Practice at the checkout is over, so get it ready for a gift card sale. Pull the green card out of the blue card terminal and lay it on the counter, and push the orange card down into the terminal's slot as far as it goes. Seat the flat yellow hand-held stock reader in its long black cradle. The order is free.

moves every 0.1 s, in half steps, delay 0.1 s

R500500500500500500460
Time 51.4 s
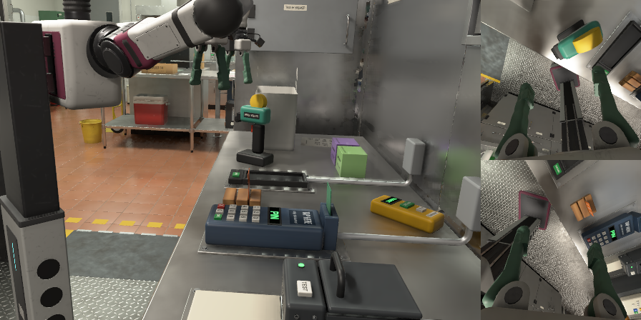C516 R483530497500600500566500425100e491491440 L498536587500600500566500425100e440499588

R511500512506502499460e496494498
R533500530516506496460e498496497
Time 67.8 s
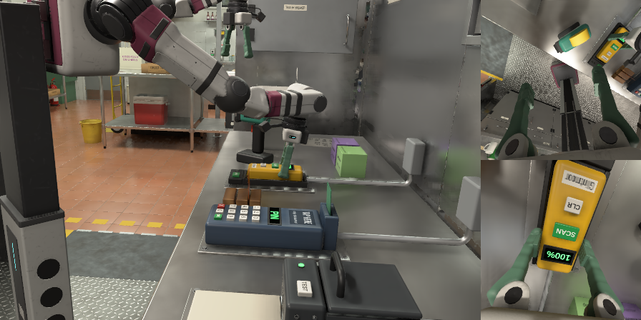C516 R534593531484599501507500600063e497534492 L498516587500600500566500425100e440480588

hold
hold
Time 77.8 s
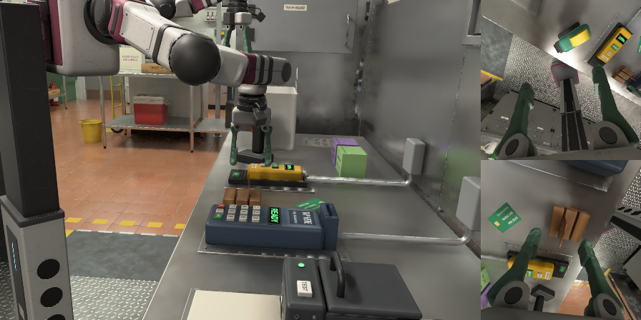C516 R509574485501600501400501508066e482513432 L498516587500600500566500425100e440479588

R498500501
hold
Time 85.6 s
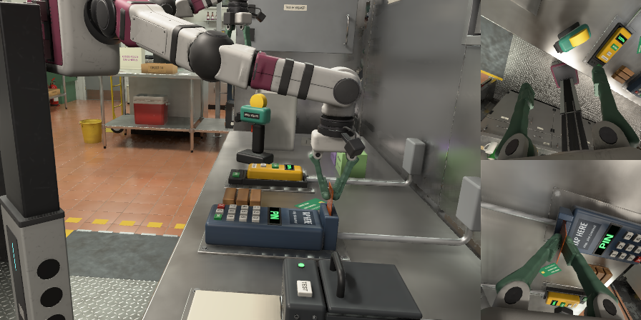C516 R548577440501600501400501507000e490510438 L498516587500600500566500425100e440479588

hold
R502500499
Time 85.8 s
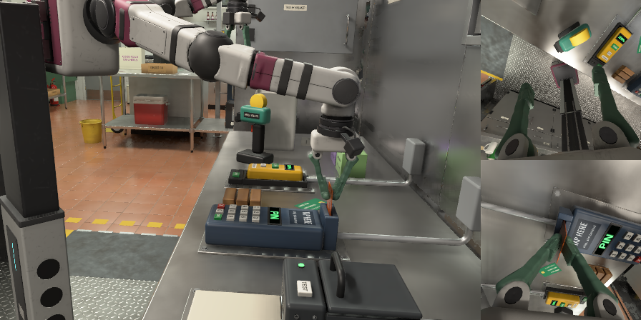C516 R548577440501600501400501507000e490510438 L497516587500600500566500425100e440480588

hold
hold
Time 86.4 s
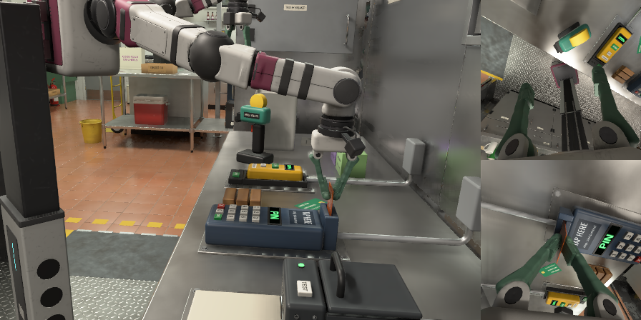C516 R548577440501600501400501507000e490510438 L498516587500600500566500425100e440480588

hold
hold
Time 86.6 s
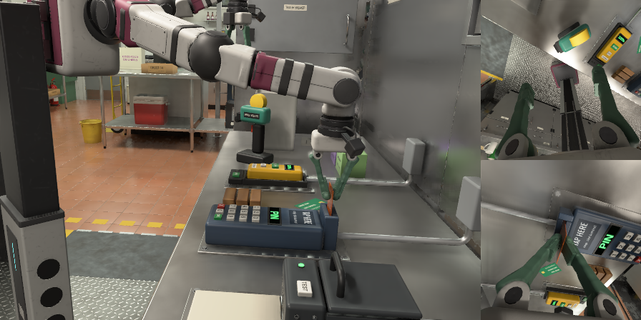C516 R548577440501600501400501507000e490510438 L498516587500600500566500425100e440480588

hold
hold
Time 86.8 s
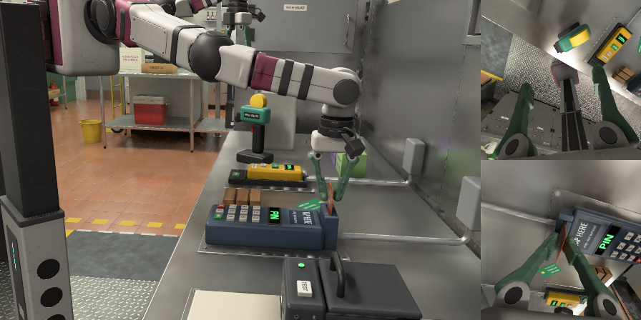C516 R548577440500600501400500507016e490510438 L498516587500600500566500425100e440480588

hold
R498498501
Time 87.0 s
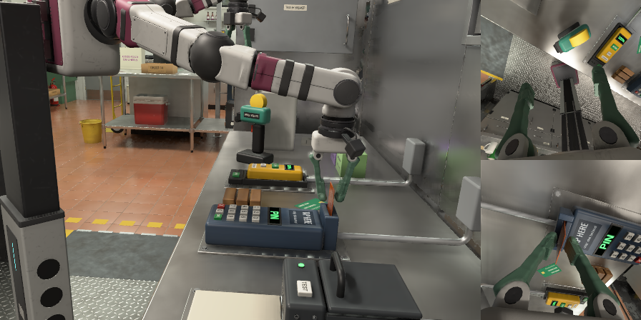C516 R548577440500600501400500507016e490510438 L498516587500600500566500425100e440480588

hold
hold
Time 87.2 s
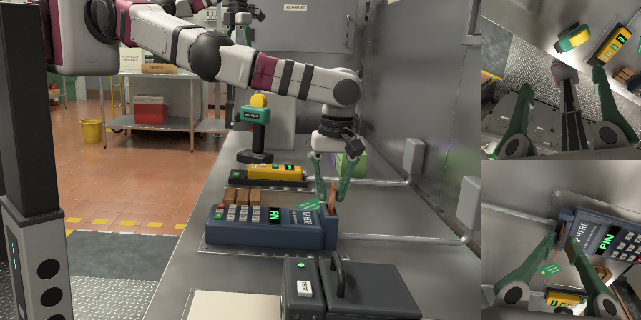C516 R548577440501600501400500507016e490510438 L498516587500600500566500425100e440479588

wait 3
R499498498
hold
hold
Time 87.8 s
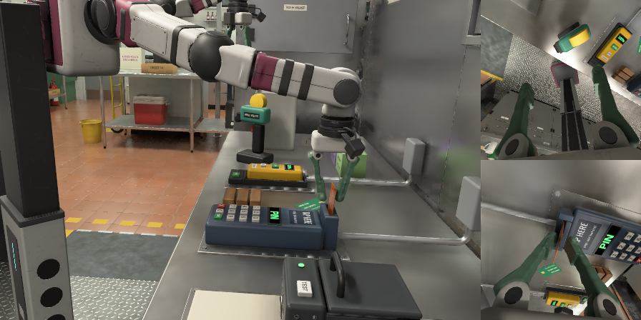C516 R548577440501600501400500507016e490510438 L498516587500600500566500425100e440479588

R498476501
R500450500
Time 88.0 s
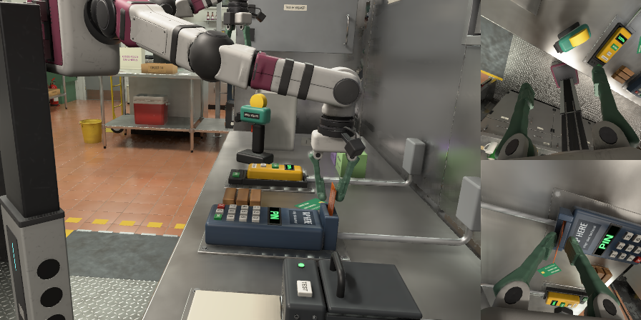C516 R548576440500600501400500507016e489509437 L498516587500600500566500425100e440480588

R500426500
R498408501
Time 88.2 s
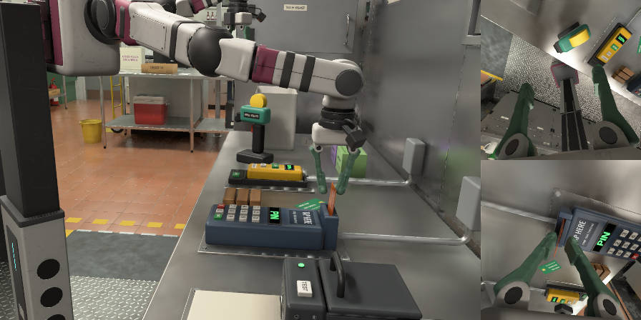C516 R548570439501600501400501507016e489504435 L498516587500600500566500425100e440479588

R497402502
R498408501
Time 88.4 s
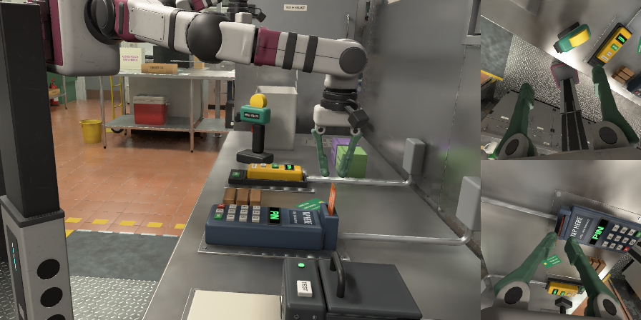C516 R548559439501600500400501507016e489496434 L498516587500600500566500425100e440479588

R498426501499500503500
R499450503
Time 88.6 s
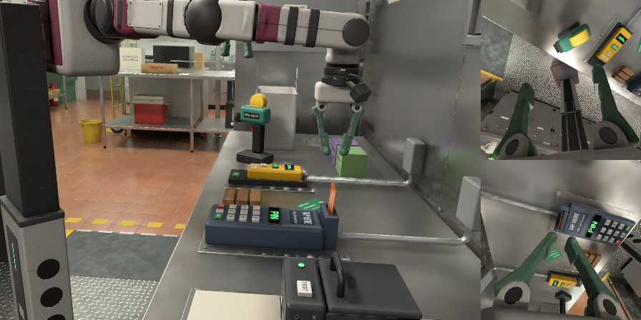C516 R548549440501600500400501507016e489491434 L498516587500600500566500425100e440479588

R501474502
hold
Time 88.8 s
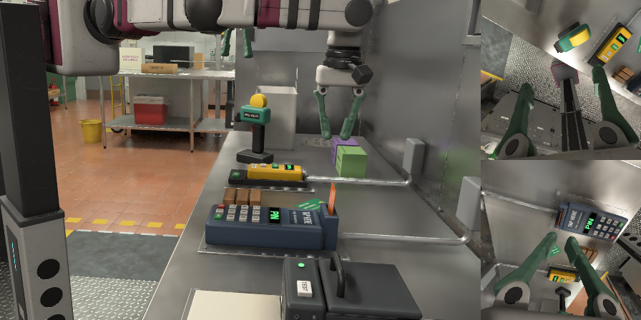C516 R548544440500600500400500507016e489489434 L498516587500600500566500425100e440480588

hold
hold
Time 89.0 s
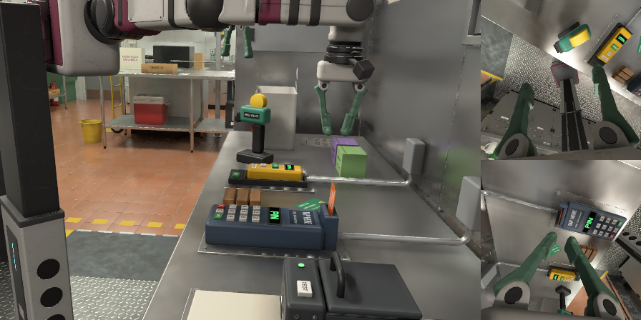C516 R548544440500600500400500507016e489489434 L498516587500600500566500425100e440480588

hold
hold
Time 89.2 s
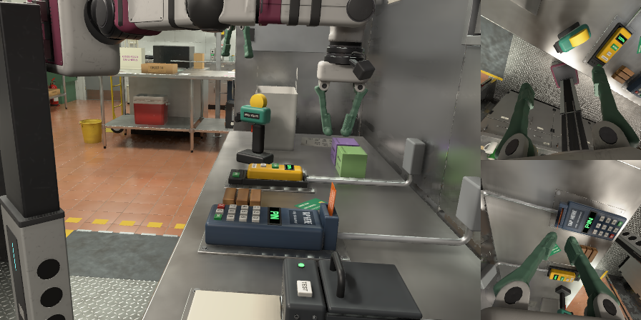C516 R548544440500600500400500507016e489489434 L498516587500600500566500425100e440480588

hold
hold
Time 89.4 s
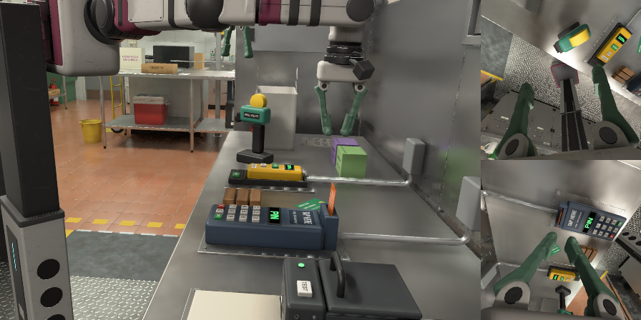C516 R548544440500600500400500507016e489489434 L498516587500600500566500425100e440480588

hold
hold
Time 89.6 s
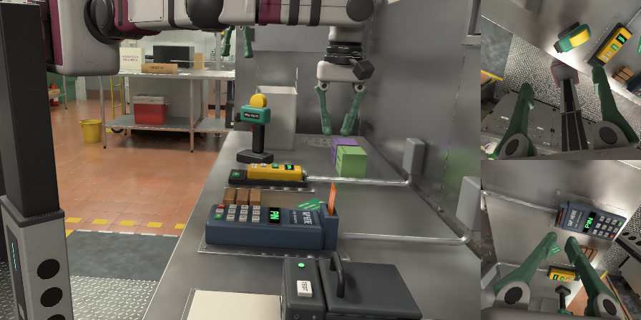C516 R548544440500600500400500507016e489489434 L498516587500600500566500425100e440480588

hold
hold
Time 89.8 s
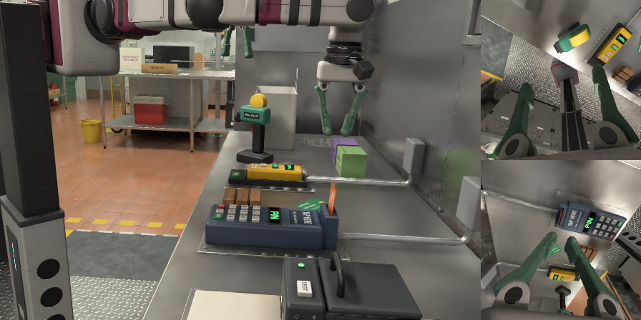C516 R548544440500600500400500507016e489489434 L498516587500600500566500425100e440480588

done
